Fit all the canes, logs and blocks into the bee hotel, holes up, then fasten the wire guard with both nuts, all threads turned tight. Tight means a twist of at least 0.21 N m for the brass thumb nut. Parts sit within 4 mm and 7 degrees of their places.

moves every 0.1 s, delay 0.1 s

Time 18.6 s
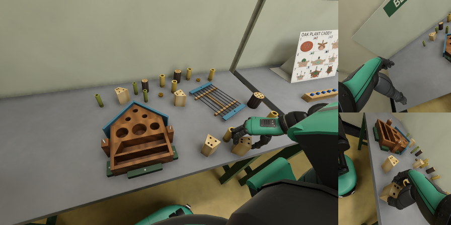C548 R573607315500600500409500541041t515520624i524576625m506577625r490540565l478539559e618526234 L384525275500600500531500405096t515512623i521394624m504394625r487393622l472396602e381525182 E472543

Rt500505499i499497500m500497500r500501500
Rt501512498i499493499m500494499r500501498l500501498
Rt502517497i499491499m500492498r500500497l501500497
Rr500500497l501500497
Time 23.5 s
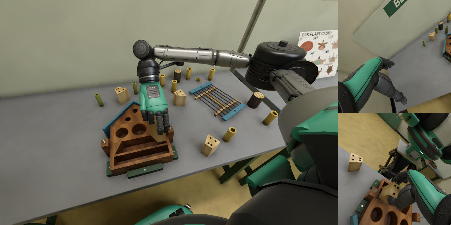C548 R496589321503599490528490404039t516521624i524575625m506575625r490543556l478542551e563537329 L384525275500600500531500405096t515512623i521394624m504394625r487393622l472396602e381525182 E472543

hold
hold
R502501500500499502500
R504504500499499503500
R503508500499499503500
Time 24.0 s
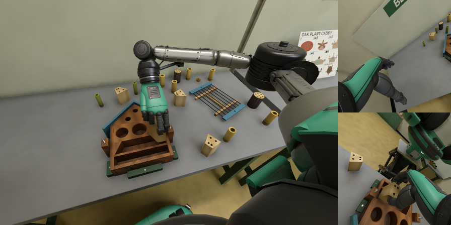C548 R496589321501599490528490405039t516521624i524575625m506575625r490543556l478542551e563537328 L384525275500600500531500405096t515512623i521394624m504394625r487393622l472396602e381525182 E472543

R501510500
R500507501
R499504502
R499504500503500501500
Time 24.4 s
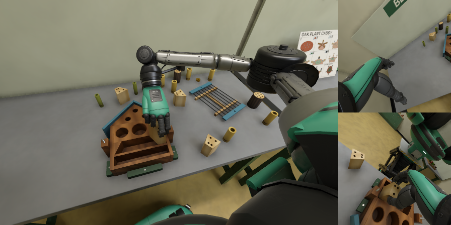C548 R496592321499599489529490405039t516521624i524575625m506575625r490543556l478542551e564539328 L384525275500600500531500405096t515512623i521394624m504394625r487393622l472396602e381525182 E472543

R501507497506500501500
R503514495507500502500
R503520495507500502500e508501498
R503522497
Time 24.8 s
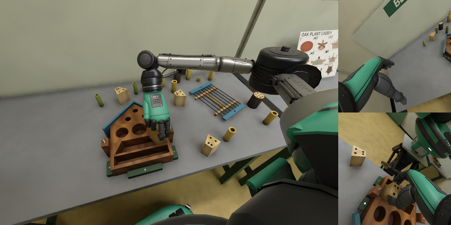C548 R497597321497600496529497404039t516521624i524575625m506575625r490543556l478542551e566539328 L384525275500600500531500405096t515512623i521394624m504394625r487393622l472396602e381525182 E472543

R503519499
R502514500
R501508500
hold
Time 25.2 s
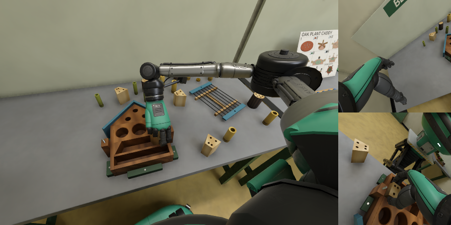C548 R497604320497600499529500404039t516521624i524575625m506575625r490543556l478542551e567541327 L384525275500600500531500405096t515512623i521394624m504394625r487393622l472396602e381525182 E472543

R501501500
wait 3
Rt500509499i499496500m500496499
Rt501500500i500499500m500499500
Rt500499500i500501500m500501500
Rt500499500i500502500m500502500
Rt500499500i500502500m500502500
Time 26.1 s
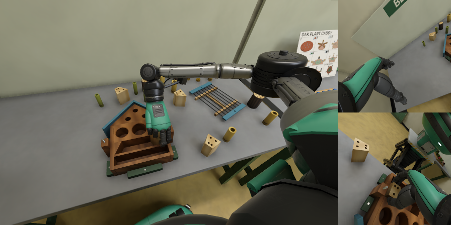C548 R498605320497600499529500404042t516519625i524576625m506576625r490543556l478542551e567541327 L384525275500600500531500405096t515512623i521394624m504394625r487393622l472396602e381525182 E472543

Rt500498500i500503500m500503500
Rt500497500
Rt500496500i500501500m500501500r500499502l500499501
Ri500499500r500498505l501497503
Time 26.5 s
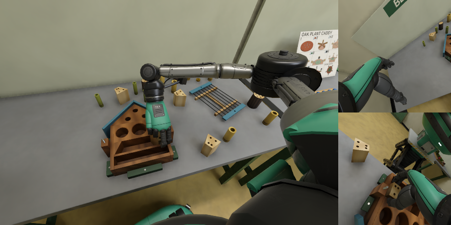C548 R498605320497600499529500404048t515517625i524580625m506580625r490543556l478542551e567541327 L384525275500600500531500405096t515512623i521394624m504394625r487393622l472396602e381525182 E472543

Ri500499500r500499504l501498506
R500495500r500497504l501498505
R500488500r500498504l500500502
R501476504500502500500t500496500i500505500m500504500l500500502
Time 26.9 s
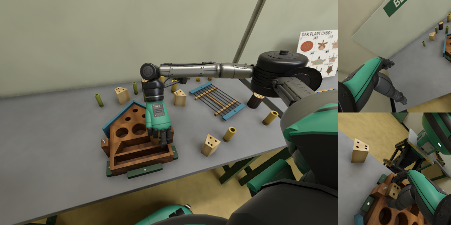C548 R498603320497600499529500404050t515514625i524579625m506579625r490540562l478539556e567541327 L384525275500600500531500405096t515512623i521394624m504394625r487393622l472396602e381525182 E472543

R503464510500506500500
R507462522500513500500r500500502
R512473537499522499500t500498500i500501500l501500502e515487496
R515487546499528499500
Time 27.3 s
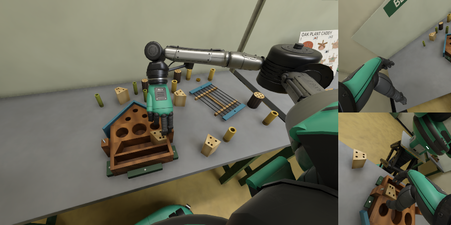C548 R499590326497600499517500401057t515511625i524583625m506583625r490539565l478539558e570537327 L384525275500600500531500405096t515512623i521394624m504394625r487393622l472396602e381525182 E472543

R515495547499530499500r500501501
R514499544500529499500
R513500542500529499500
R513500541500529499500
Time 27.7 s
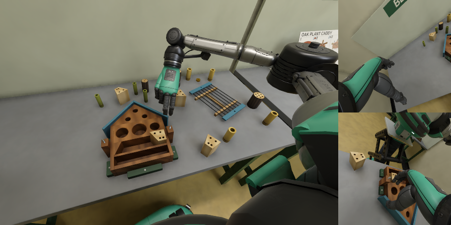C548 R505589345498600499476499403058t515510625i524583625m506583625r490540566l479539559e575536325 L384525275500600500531500405096t515512623i521394624m504394625r487393622l472396602e381525182 E472543

R513499541500529499500
R514499542501529499500e506496498
R514500543501530499500e504496499
R514502544501529500500e501499500
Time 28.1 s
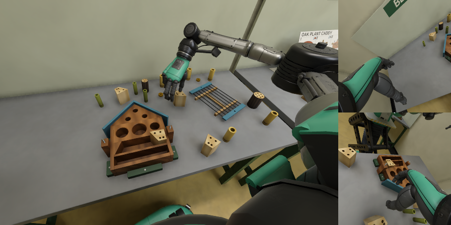C548 R511588362499600499438499421058t515510625i524583625m506583625r490540566l479539559e578535324 L384524275500600500531500405096t515512623i521394624m504394625r487393622l472396602e381525182 E472543

R513505545500528500500e496501501
R512512540501524500500
R509521531501518499500
R506523519501511499500
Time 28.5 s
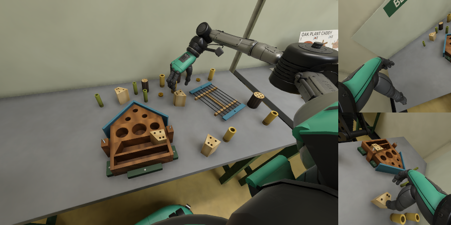C548 R516592379499600500414499449058t515510625i524583625m506583625r490540566l479539559e577535324 L384525275500600500531500405096t515512623i521394624m504394625r487393622l472396602e381525182 E472543

R502517508
R500509501
R499504499
R500503499
